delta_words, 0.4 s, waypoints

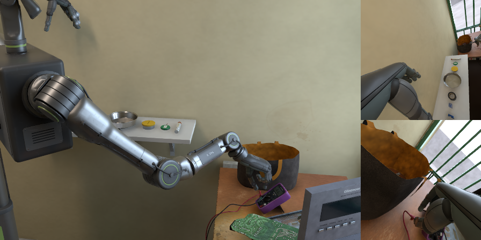R 330 829 1313, 15 98 -10, 99 -15 1, 7, tips 18 38 148, 18 73 149, 8 52 89, -12 48 79, -25 46 71. L -510 228 1634, 0 100 0, -80 0 -60, 114, tips 18 13 147, 25 -124 148, 5 -124 149, -15 -125 145, -33 -123 122. Camera 889, 0 38 93, 100 0 0

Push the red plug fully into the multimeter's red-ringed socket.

R right 2 down 31 near 3 tipnear 1 cw 3 tipright 2 open 1t500500500i500501500m500500500r500500499l500500500 L right 0 tipaway 0
